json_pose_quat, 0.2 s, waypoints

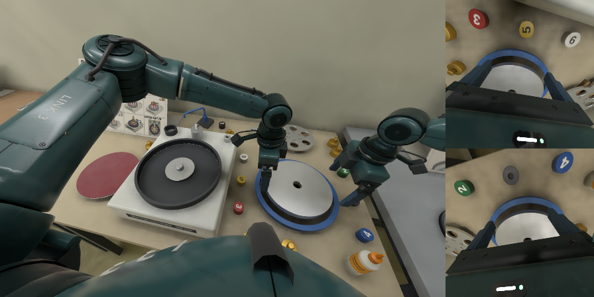R 433 -258 865, 0 8 -100, -100 1 0, 110. L 435 -46 866, 0 -8 -100, 100 -1 0, 110. Base. Head 12 45. Camera 109 17 1267, 69 15 -71, 21 -98 0
{"right": {"position": [0.433, -0.258, 0.865], "rotation": [0.029, -0.702, 0.711, 0.026], "gripper": 0.110}, "left": {"position": [0.435, -0.046, 0.866], "rotation": [0.029, 0.708, 0.705, -0.029], "gripper": 0.110}, "base": [0.000, 0.000, 0.000], "head": [0.210, 0.785]}

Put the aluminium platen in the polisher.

{"right": {"position": [0.432, -0.257, 0.860]}, "left": {"position": [0.434, -0.051, 0.862], "rotation": [0.031, 0.708, 0.705, -0.030]}}
